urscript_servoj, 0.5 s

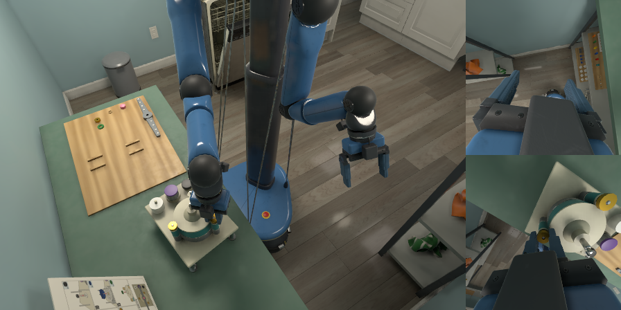R joints -40 46 55 0 -101 21, 545 173 170, 0 0 -100, 32 -95 0, 25. L joints 58 -9 145 0 -109 -18, 254 497 237, 25 40 -88, 66 -73 -15, 94. Torso joints 809. Base. Camera 838 447 930, -53 -35 -78, -52 86 -4
servoj([-0.6945, 0.8061, 0.9556, 0.0017, -1.7598, 0.3670]) # right
rq_move(188) # right
servoj([1.0144, -0.1527, 2.5374, -0.0030, -1.8976, -0.3162]) # left
rq_move(0) # left
set_torso([0.809])
set_base([0.000, 0.000, 0.0000])

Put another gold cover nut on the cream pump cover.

servoj([-0.6942, 0.8092, 0.9425, -0.0003, -1.7500, 1.4220]) # right
rq_move(212) # right
servoj([1.0105, -0.1515, 2.5366, -0.0056, -1.8984, -0.3140]) # left
set_base([0.000, 0.000, 0.0003])
